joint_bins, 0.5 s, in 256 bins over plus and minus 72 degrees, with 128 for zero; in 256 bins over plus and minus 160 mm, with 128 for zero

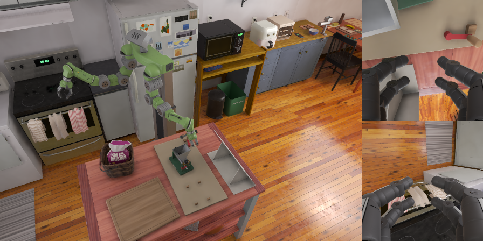R joints 5 32 55 52 120 148 129, 678 -246 372, 43 -4 -90, 87 -24 43, 27, tips 18 -21 146, 18 21 147, -18 21 146, -18 -22 147. L joints 92 -11 86 36 40 -142 28, 1 632 167, -26 -1 -96, -33 -94 10, 42, tips 18 29 147, 18 -29 147, -18 -29 147, -18 29 146. Torso joints 825. Base. Camera 868 1636 1666, -43 -58 -69, -81 59 1

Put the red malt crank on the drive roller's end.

128 130 129 126 127 129 127 54 128 128 128 128 128 128 128 128 128 128 128 128 136 116 134 134 147 109 95 86 128 128 128 128 128 128 128 128 128 128 128 128 123 128 128 128
